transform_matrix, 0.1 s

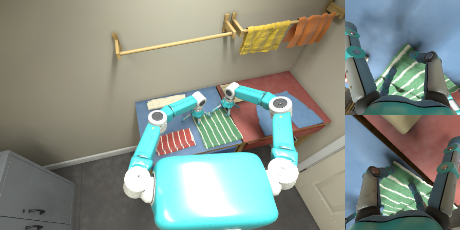R 571 -227 825, 1 2 -100, -99 -14 -1, 44, tips 0 -29 123, 97 0 108, 0 29 123, -96 0 108. L 517 -27 822, 0 -1 -100, 99 15 0, 43, tips 0 28 123, 96 0 108, 0 -28 123, -96 0 109. Base. Camera -137 114 1868, 56 1 -83, -5 -100 -5
right matrix: 0.135 -0.991 0.007 0.571 -0.991 -0.135 0.018 -0.227 -0.017 -0.009 -1.000 0.825; gripper: 0.044; thumb: 0.000 -0.029 0.123; index: 0.097 0.000 0.108; middle: 0.000 0.029 0.123; ring: -0.096 0.000 0.108
left matrix: -0.146 0.989 -0.004 0.517 0.989 0.146 -0.006 -0.027 -0.005 -0.005 -1.000 0.822; gripper: 0.043; thumb: 0.000 0.028 0.123; index: 0.096 0.000 0.108; middle: 0.000 -0.028 0.123; ring: -0.096 0.000 0.109
base: 0.000 0.000 0.000

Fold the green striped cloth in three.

right matrix: 0.134 -0.991 0.006 0.569 -0.991 -0.134 0.019 -0.226 -0.018 -0.009 -1.000 0.816; middle: 0.000 0.029 0.122; ring: -0.096 0.000 0.109
left matrix: -0.143 0.990 -0.004 0.516 0.990 0.143 -0.005 -0.026 -0.005 -0.005 -1.000 0.814; thumb: 0.000 0.029 0.123; ring: -0.097 0.000 0.108
base: 0.000 0.000 -0.001
